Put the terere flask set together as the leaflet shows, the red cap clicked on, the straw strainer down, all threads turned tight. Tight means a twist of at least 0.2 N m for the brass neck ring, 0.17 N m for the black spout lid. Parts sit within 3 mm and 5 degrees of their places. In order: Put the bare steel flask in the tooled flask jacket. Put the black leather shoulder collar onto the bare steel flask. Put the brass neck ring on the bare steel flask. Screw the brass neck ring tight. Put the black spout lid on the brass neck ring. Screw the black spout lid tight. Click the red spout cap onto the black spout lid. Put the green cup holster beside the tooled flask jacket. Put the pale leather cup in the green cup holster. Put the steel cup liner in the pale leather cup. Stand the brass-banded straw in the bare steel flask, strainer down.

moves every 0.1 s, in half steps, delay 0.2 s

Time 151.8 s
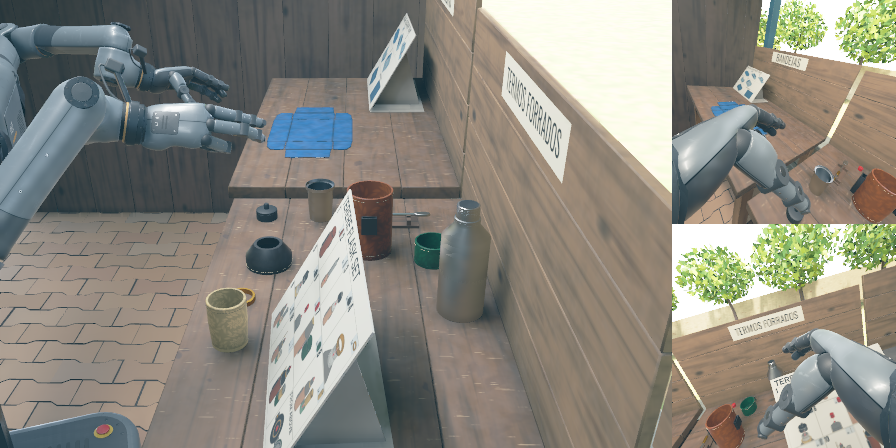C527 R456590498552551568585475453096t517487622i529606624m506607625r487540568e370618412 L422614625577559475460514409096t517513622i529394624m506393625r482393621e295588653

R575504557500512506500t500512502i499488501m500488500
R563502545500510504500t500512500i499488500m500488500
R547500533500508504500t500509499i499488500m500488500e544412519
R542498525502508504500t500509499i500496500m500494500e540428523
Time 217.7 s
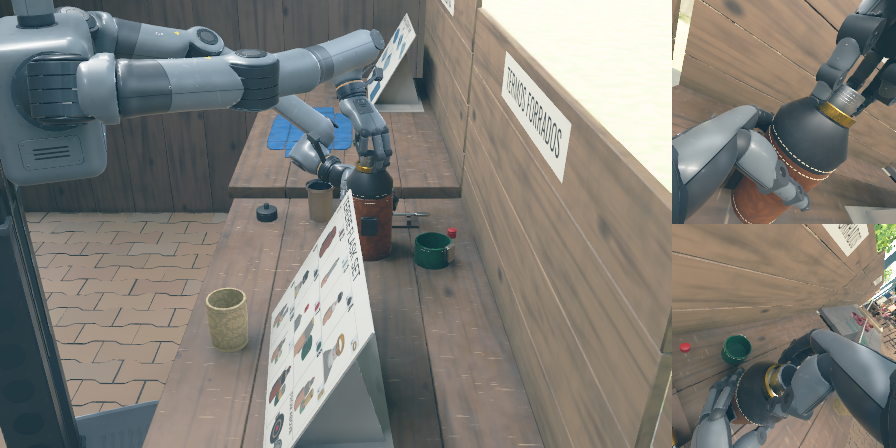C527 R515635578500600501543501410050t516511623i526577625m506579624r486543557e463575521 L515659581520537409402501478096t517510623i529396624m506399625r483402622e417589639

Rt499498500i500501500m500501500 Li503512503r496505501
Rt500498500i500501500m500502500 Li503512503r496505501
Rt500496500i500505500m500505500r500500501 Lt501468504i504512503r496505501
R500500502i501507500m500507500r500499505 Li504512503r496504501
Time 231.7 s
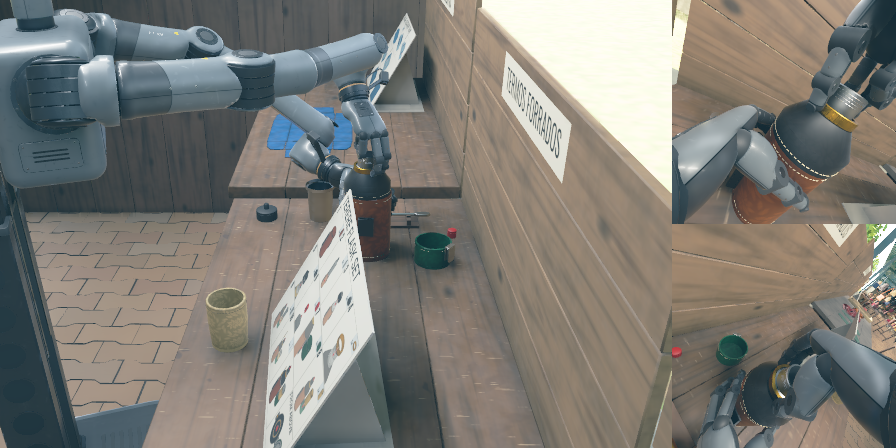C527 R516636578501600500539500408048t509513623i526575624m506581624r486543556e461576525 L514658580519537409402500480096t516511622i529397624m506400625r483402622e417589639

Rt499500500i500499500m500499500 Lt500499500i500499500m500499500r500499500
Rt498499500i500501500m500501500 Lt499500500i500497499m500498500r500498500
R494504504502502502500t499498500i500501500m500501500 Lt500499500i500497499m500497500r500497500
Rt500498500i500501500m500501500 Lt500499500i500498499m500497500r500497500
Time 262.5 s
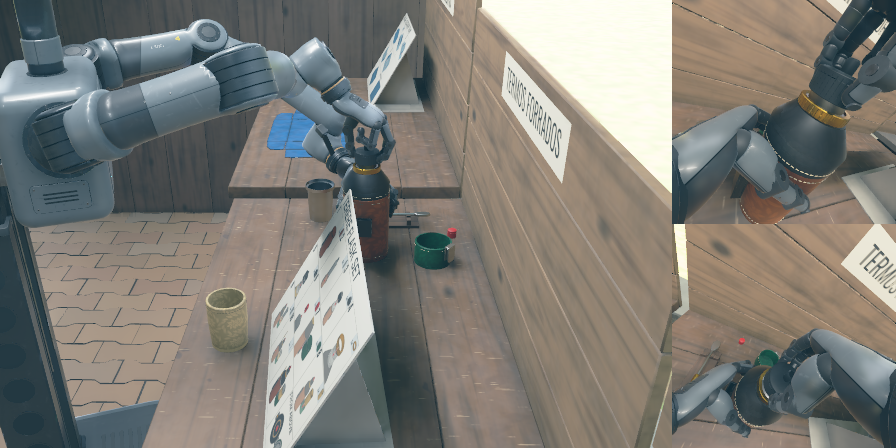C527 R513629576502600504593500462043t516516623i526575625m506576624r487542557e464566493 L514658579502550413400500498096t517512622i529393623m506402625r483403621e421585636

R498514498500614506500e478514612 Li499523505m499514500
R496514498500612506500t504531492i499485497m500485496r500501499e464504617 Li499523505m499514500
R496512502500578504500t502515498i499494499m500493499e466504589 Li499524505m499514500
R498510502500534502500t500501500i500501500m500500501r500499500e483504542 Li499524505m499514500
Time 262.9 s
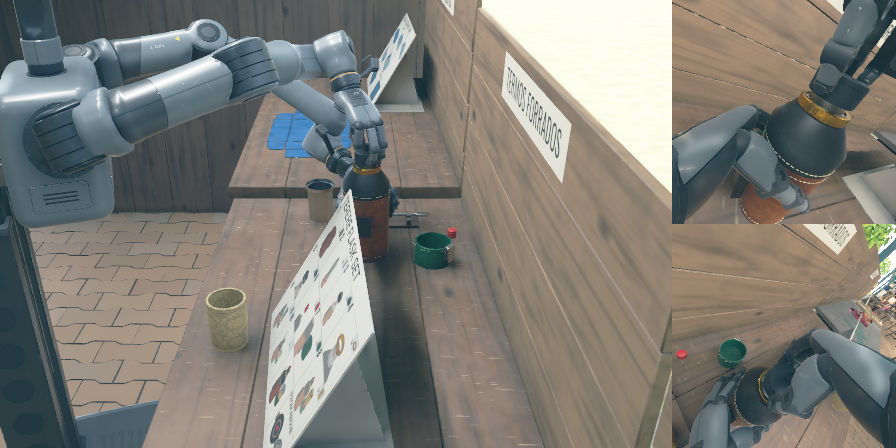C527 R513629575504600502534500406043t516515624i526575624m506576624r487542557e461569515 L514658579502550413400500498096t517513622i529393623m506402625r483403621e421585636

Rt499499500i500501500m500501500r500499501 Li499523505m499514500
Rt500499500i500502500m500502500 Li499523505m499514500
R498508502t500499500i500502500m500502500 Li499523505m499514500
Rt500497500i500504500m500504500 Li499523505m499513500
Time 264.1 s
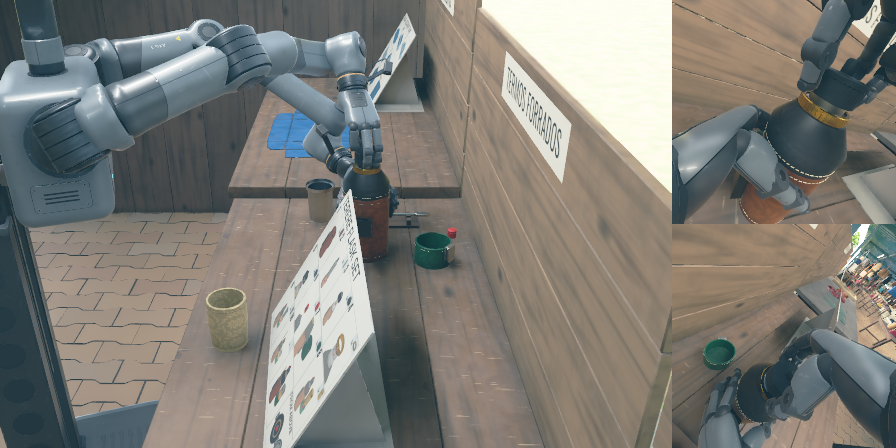C527 R513630576503600501528500404057t517510623i527583624m506584624r487540566e457567525 L514658579501550413400500498096t517513621i529393623m506402625r483403621e421585636

R500500500500388498500 Li499523505m499513500
R500500502500388498500e504480396 Li499523505m499513500
R500500502500390498500 Li499523505m499513500
R500498500502390498500e500502400 Li499523505m499513500
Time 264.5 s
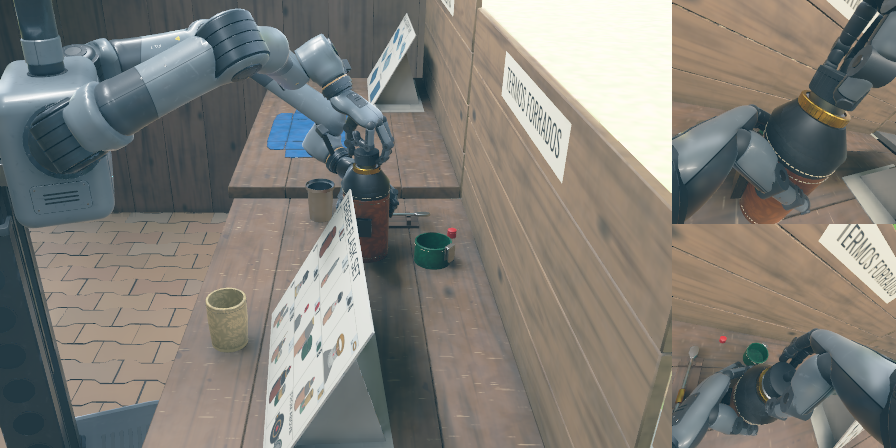C527 R513629575501600502593500464057t517510623i527583624m506584624r487540566e459556500 L514658579502550413400500498096t517513621i529393623m506402625r483403621e421585636

R500500498502390498500 Li499524505m499513500
R500500498502390498500 Li500523505m499513500
R502500500502400498500e497518448 Li500524505m499513500
R504500500502412498500 Li500524505m499513500
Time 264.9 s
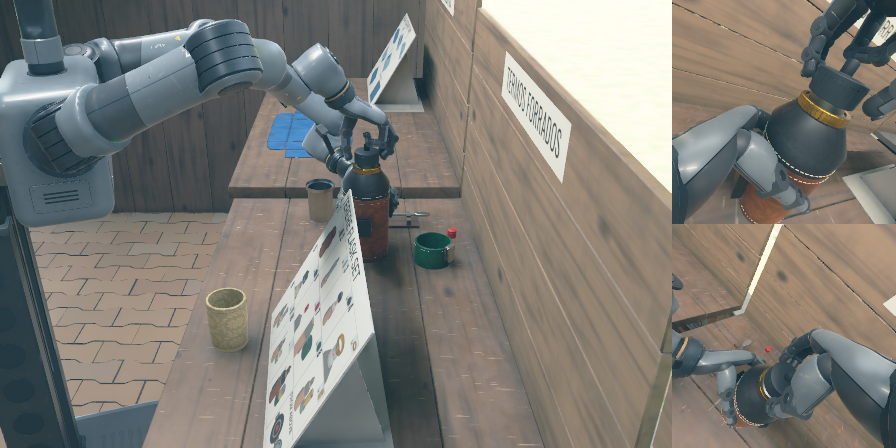C527 R512630575499600501594501535057t517510623i527583624m506584624r487540566e459557484 L514658579502550413400500498096t517513621i529393623m506402625r483403621e421585636

R504500500502422498500 Li500524505m499513500
R504500500500424500500e518554486 Li500524505m499513500
R504498500500422500500e528586493 Li500524505m499513500
R504500498500418500500e532604509 Li500524505m499513500
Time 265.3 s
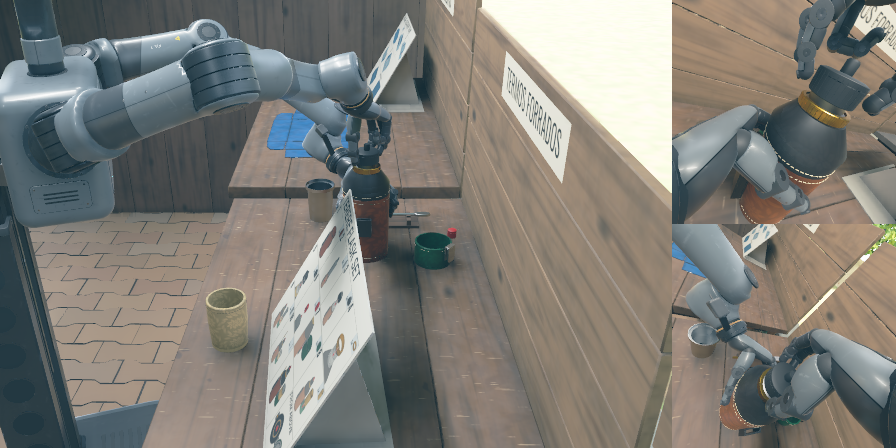C527 R512630575498600500553501585057t517510623i527583624m506583624r487540566e459561476 L514658579502550413400500498096t517513621i529393623m506402625r483403621e421585636

R504500496500408498500e529600535 Li500524505m499513500
R500502498500404500500t500503500i500497500m500498500 Li500524505m499513500
R498504500500436502500t500505500i499495500m500495500 L500502500i500524505m499513500
R498502502500476502500t500505500i500495500 Li500524505m499513500
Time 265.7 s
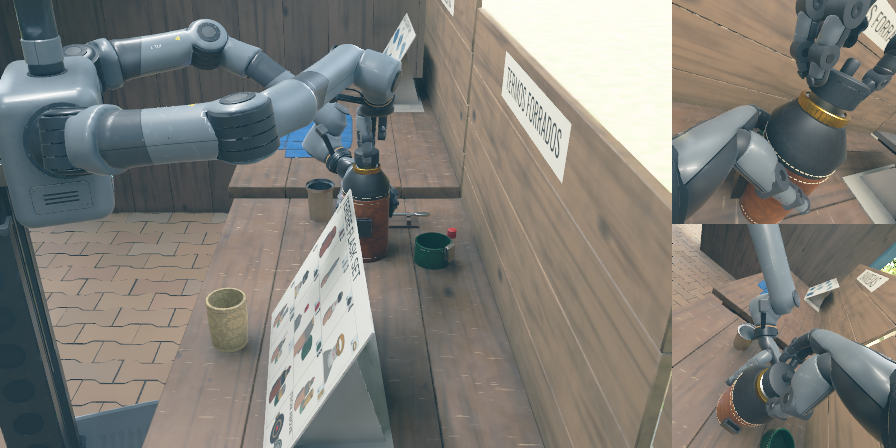C527 R512630575499600499491501600057t517510623i527583624m506583624r487540566e465581478 L514658579502550413400500498096t517513621i529393623m506402625r483403621e421585636

Rt500505500i500495500m500495500 Li500524505m499513500
R500500498500500500500t500499500i500495500m500496500 Li500524505m499513500
Ri500499500m500500501 Li500524505m499513500
Rt501512499i500496500m500496499r500500499 Li500524505m499513500
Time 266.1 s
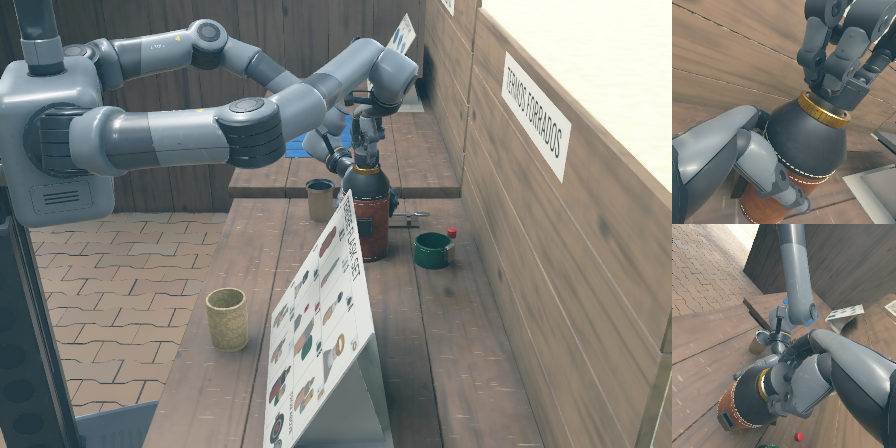C527 R512630575498600499471500596047t517514623i526578625m506578624r487540566e467585485 L514658579502550413400500498096t517513621i529393623m506402625r483403621e421585636

Rt502525496i499490498m500490497r500500497 Li500524505m499513500
Rt503533492i499484497m500485495 Li500524505m499513500
Rr500500497 Li500524505m499513500
Rt503532491i499482496m500483495r500500497 Li500524505m499513500
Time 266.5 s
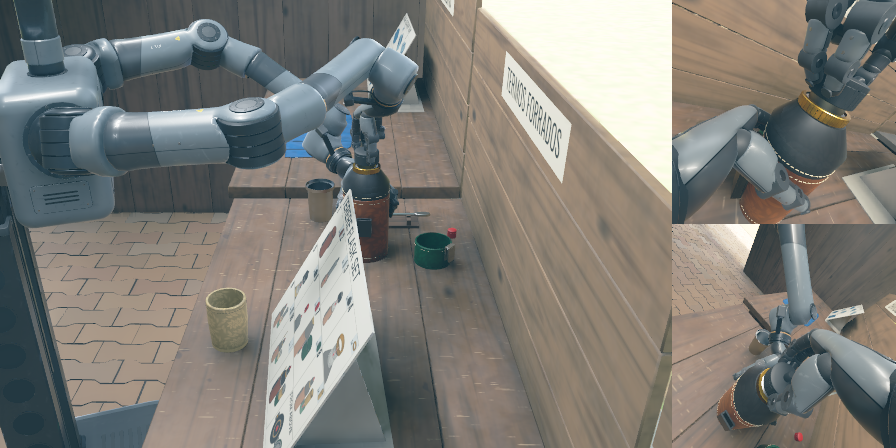C527 R512630575498600499471501596044t517516623i526576624m506577624r487540564e467585485 L514658579502550413400500498096t517513621i529393623m506402625r483403621e421585636

Rr500500497 Li500524505m499514500
Rr500500497 Li500524505m499514500
R502500502500508500500 Li500524505m499513500
R502506502498544500500r500501497 Li500524505m499513500
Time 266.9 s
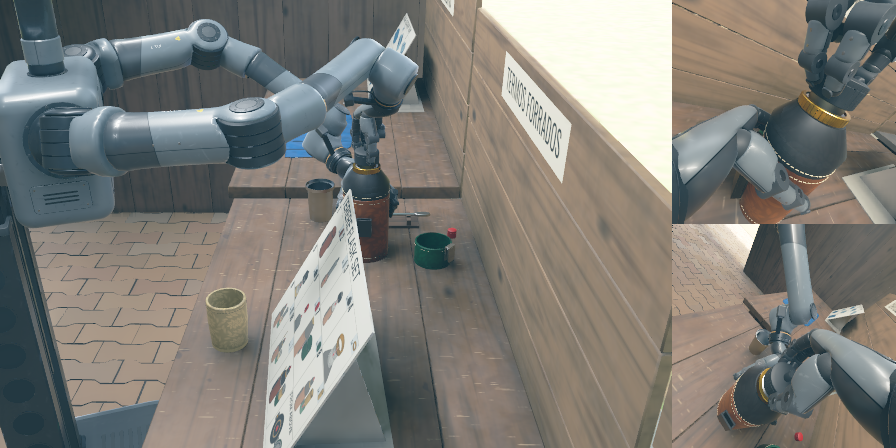C527 R512630575498600499471501596043t516517623i526576624m506577624r487540561e467585485 L514658579502550413400500498096t517513621i529393623m506402625r483403621e421585636

R502510500498582502500e483464438 Li500524505m499513500
R500512498502594502500e477448438 Li500524505m499514500
R500512498502588502500m500484496r500501499 Li500524505m499514500
R500512500500584502500 Li500524505m499514500
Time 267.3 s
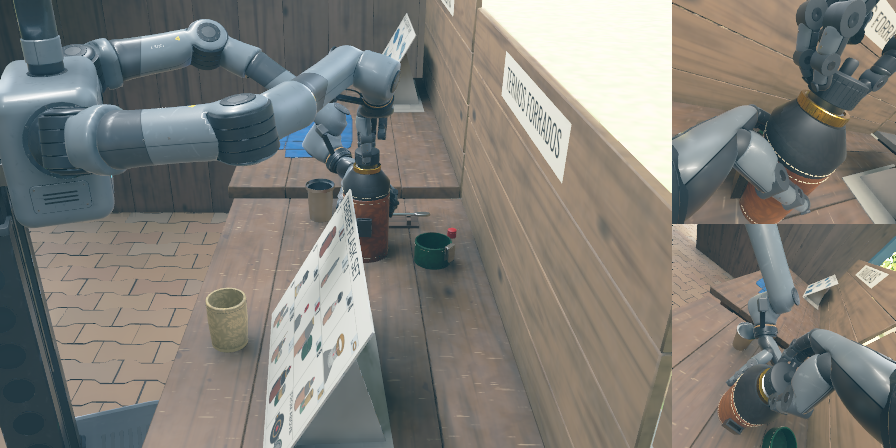C527 R512630575498600499511502599043t516517623i526576624m506577624r487541558e465581478 L514658579502550413400500498096t516513621i529393623m506402625r483403621e421585636

R500512500500584502500e490468496 Li500524505m499514500
R500512498500586502500e496474508 Li500524505m499514500
R502512498500594504500e504484526 Li500524505m499514500
R502512500500604504500e509490546 Li500524505m499514500
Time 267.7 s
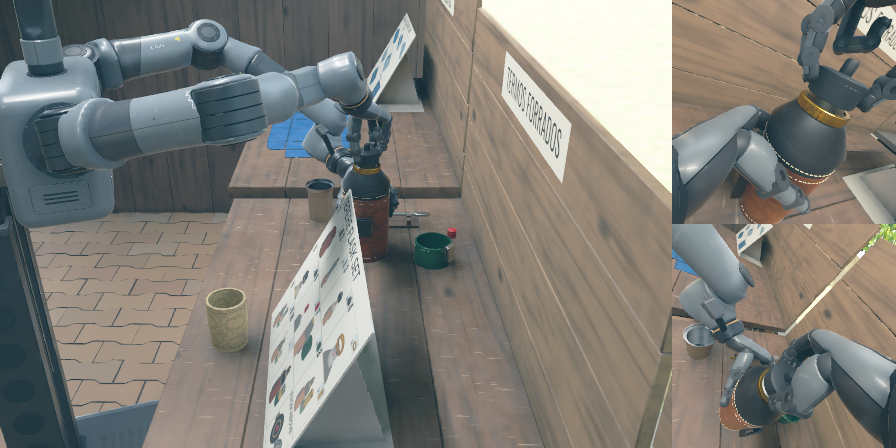C527 R512630576499600501568500573043t516517623i526576624m506577624r487542557e462572473 L514658579502550413400500498096t517513621i529393623m506402625r483403621e421585636

R500512500500610502500e513494568 Li500524505m499514500
R502512498500612502500e512494586 Li500524505m499514500
R502512498498614504500e508498598 Li500524505m499514500
R500512498498614504500e504506606 Li500524505m499514500
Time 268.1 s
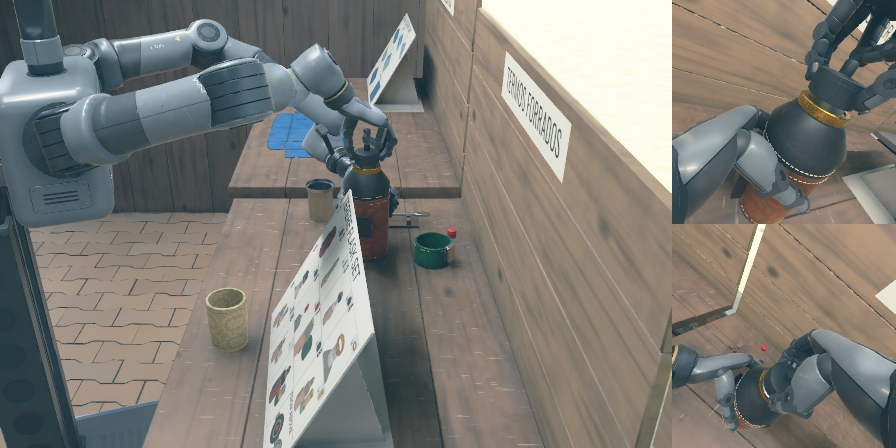C527 R513630576500600504600499505043t516517623i526576624m506577624r487542557e463569482 L514658579502550413400500498096t517513621i529393623m506402625r483403621e421585636

R500512500498612504500e498514608 Li500524505m499514500
R500512498500612506500e492520608 Li500524505m499514500
R498512498500612506500e476504612 Li500524505m499514500
R498512500498612506500t504532492i499484497m500485497r500501499e460500621 Li500524505m499514500
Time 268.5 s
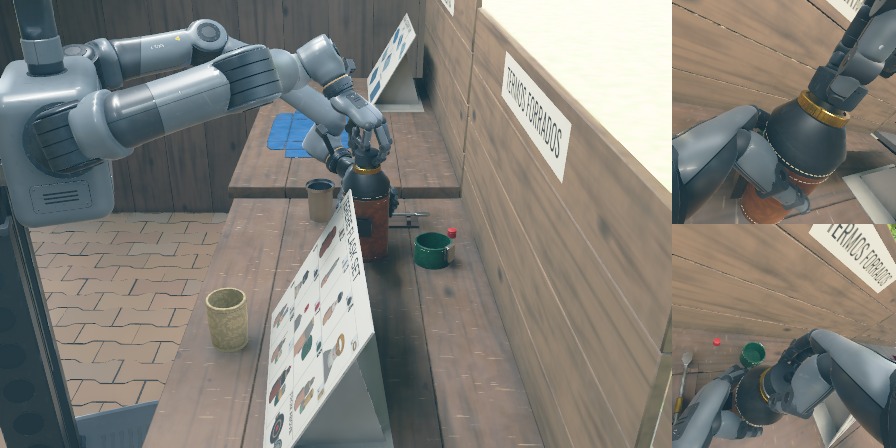C527 R513630576503600503571500430043t516516623i526575624m506576624r487542557e464569503 L514658579502550413400500498096t517513621i529393623m506402625r483403621e421585636

R496512502500584504500t502516498i499493499m500493499e466506591 Li500524505m499514500
R496510502500538502500t500501500i500501500m500500501r500499500 Li500524505m499514500
Rt500499500i500501500m500501500r500499501 Li500524505m499514500
Rt500499500i500501500m500502500 Li500524505m499514500
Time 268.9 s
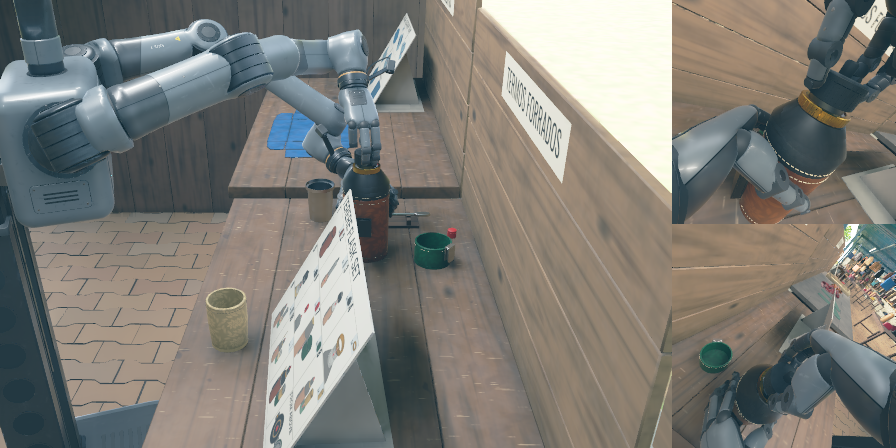C527 R513629575504600500510500401045t516515623i526576624m506577624r486543556e457570526 L514658579502550413400500498096t517513621i529393623m506402625r483403621e421585636

Rt500499500i500502500m500502500 Li500524505m499514500
Rt500497500i500503500m500503500 Li500524505m499514500
R500502500t500494499i501506500m500506500r500499504 Li500524505m499514500
Rt500496500i501507500m500505500r500499505 Li500524505m499514500
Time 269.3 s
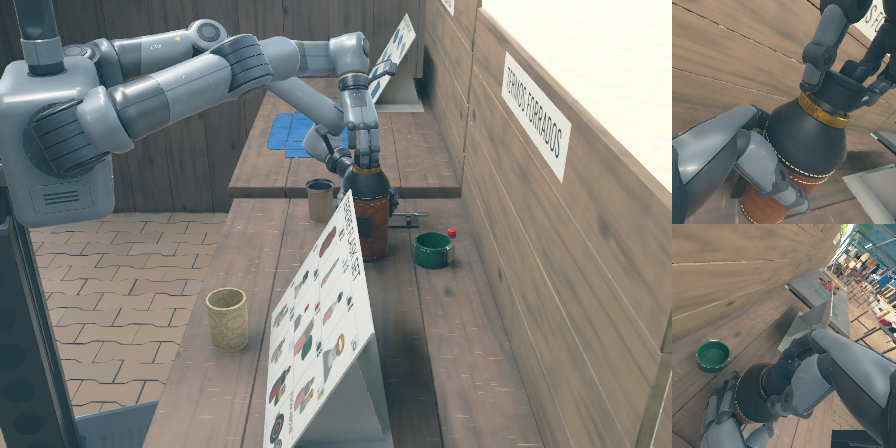C527 R513630575504600500510500401049t516513623i526579624m506579624r487542557e457570526 L514658579502550413400500498096t517513621i529393623m506402625r483403621e421585636

Rt501499500i500503500m500502500r500498506 Li500524505m499514500
Ri500499501r500499505 Li500524505m499514500
R500496500500472500500r500500504e498470482 Li500524505m499514500
R502490500500428498500i500499500e503438446 Li500524505m499514500
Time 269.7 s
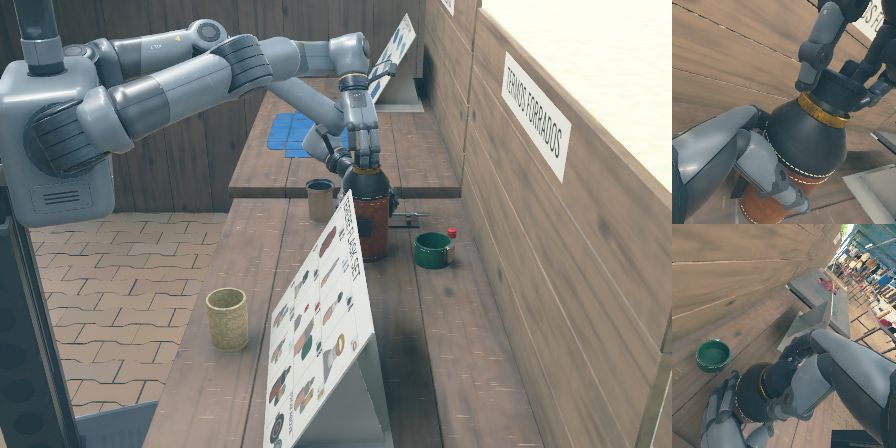C527 R513631575504600501510500401058t516509623i527585624m506584624r487540563e457571527 L514658579502550413400500498096t517513621i529393623m506402625r483403621e421585636

R500490498500400498500e508434416 Li500524505m499514500
R498496498500390498500r500500501e514458398 Li500524505m499514500
R498500500500388498500 Li500524505m499514500
R500500502502388498500 Li500524505m499514500
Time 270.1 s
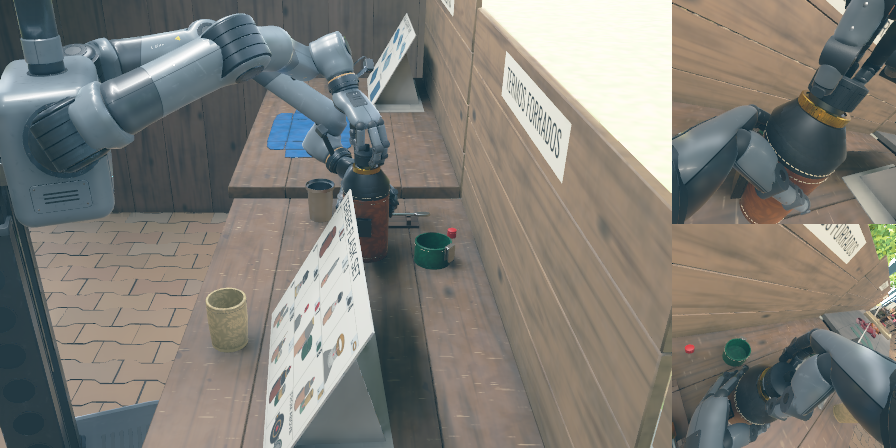C527 R513629575503600501561500421057t517510623i527583625m506584624r487540566e458561517 L514658579502550413400500498096t517513621i529393623m506402625r483403621e421585636

R500500502502390498500e502492396 Li500524505m499514501
R500500500500390498500 Li500524505m499514501
R500498500500388498500e496510410 Li500524505m499514500
R502500498502388498500 Li500524505m499514500
